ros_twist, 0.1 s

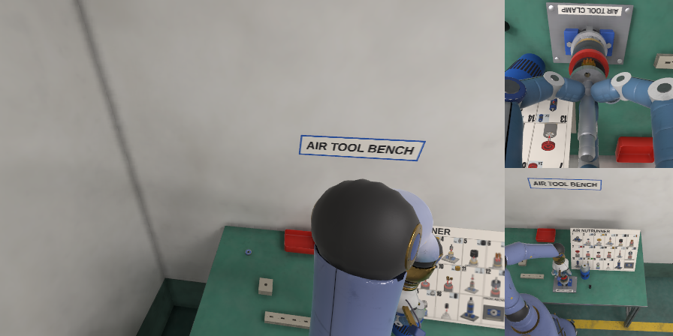R 226 -275 178, 0 0 -100, 79 61 0, 7, tips 0 -13 132, 9 5 132, -10 5 132. Base. Camera 27 125 789, 83 -25 -51, -28 -96 0

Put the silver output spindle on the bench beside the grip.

twist: {linear: {x: -0.098, y: -0.059, z: 0.074}, angular: {x: 0.00, y: 0.00, z: 0.00}}
gripper: {position: 0.000}
thumb: {thumb_x: 0.000, thumb_y: 0.000, thumb_z: 0.000}
index: {index_x: 0.000, index_y: 0.000, index_z: 0.000}
middle: {middle_x: 0.000, middle_y: 0.000, middle_z: 0.000}
cmd_vel: {linear: {x: 0.000, y: 0.000}, angular: {z: 0.00}}
